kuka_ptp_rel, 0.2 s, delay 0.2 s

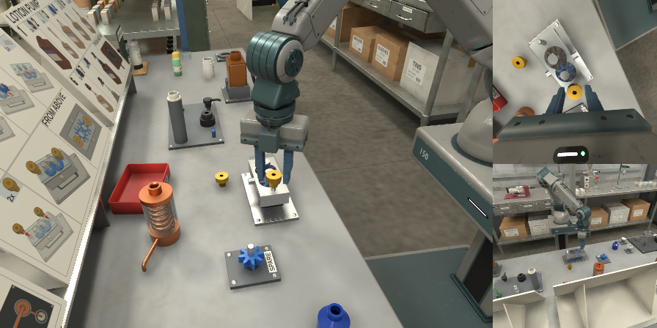R joints 28 42 52 99 -38 59 -26, 576 73 899, 0 0 -100, -90 43 0, 38. Torso joints 461. Base. Camera 681 594 1296, -8 -81 -57, -99 13 -4

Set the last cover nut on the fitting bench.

PTP_REL {A1 -3.55, A2 -2.27, A3 -5.86, A4 0.17, A5 4.65, A6 -2.05, A7 19.30}
